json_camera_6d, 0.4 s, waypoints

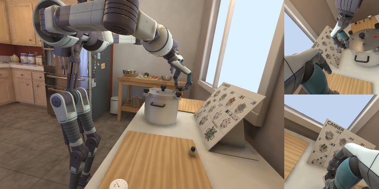R 251 -47 883, -9 96 25, 89 19 -42, 22, tips 22 36 153, 34 77 154, 9 79 154. L 269 -182 1104, -9 97 23, -45 -25 86, 37, tips 21 -19 154, 21 -97 155, 9 -55 93. Base. Camera 1213, 8 -97 -24
{"right": {"position": [0.251, -0.047, 0.883], "rotation": [0.451, -0.183, 0.873, 0.888, 0.193, -0.418], "gripper": 0.022, "thumb": [0.022, 0.036, 0.153], "index": [0.034, 0.077, 0.154], "middle": [0.009, 0.079, 0.154]}, "left": {"position": [0.269, -0.182, 1.104], "rotation": [-0.889, 0.032, -0.458, -0.451, -0.247, 0.858], "gripper": 0.037, "thumb": [0.021, -0.019, 0.154], "index": [0.021, -0.097, 0.155], "middle": [0.009, -0.055, 0.093]}, "base": [0.000, 0.000, 0.000]}

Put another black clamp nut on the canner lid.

{"right": {"position": [0.251, -0.043, 0.881], "rotation": [0.942, 0.003, 0.336, 0.324, 0.247, -0.913], "gripper": 0.007, "thumb": [0.022, 0.052, 0.149], "index": [0.033, 0.072, 0.152], "middle": [0.009, 0.070, 0.151]}, "left": {"position": [0.270, -0.182, 1.104], "rotation": [-0.889, 0.031, -0.458, -0.451, -0.247, 0.858], "gripper": 0.036, "thumb": [0.021, -0.019, 0.154], "index": [0.021, -0.096, 0.155], "middle": [0.009, -0.054, 0.093]}, "base": [0.000, 0.000, 0.000]}
